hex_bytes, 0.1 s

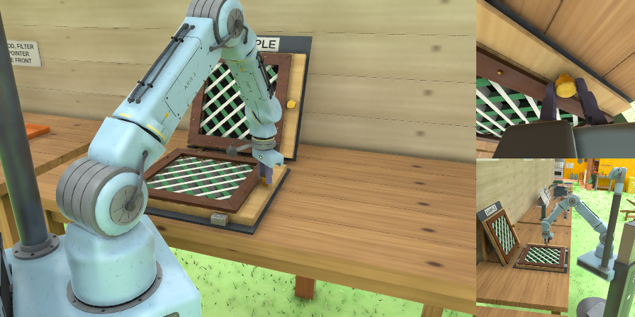R 72 462 1020, 1 100 0, 46 0 -89, 28. Base. Camera 524, 0 37 93, 100 0 0

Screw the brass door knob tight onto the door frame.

8267FF8017F87FEAA4FFF800800800
